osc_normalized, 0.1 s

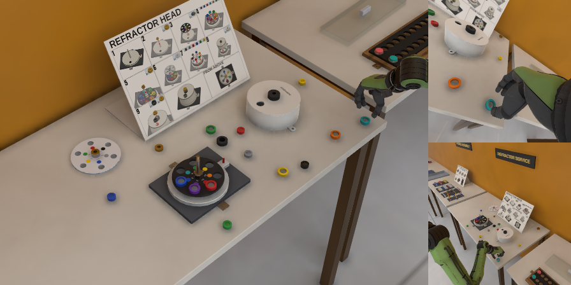R 372 -335 57, 0 0 -100, 78 -63 0, 37, tips 15 21 125, 24 73 126, 6 73 125, -10 40 66. Base. Camera 368 1132 1286, 22 -68 -70, -95 -31 1

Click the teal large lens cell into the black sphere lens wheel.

[0.000, -0.002, -0.057, 0.002, 0.001, 0.042, 0.23, 0.000, 0.000, 0.000, 0.000, 0.000, 0.000, 0.000, 0.000, 0.000, 0.000, 0.000, 0.000, 0.000, 0.000, 0.000]
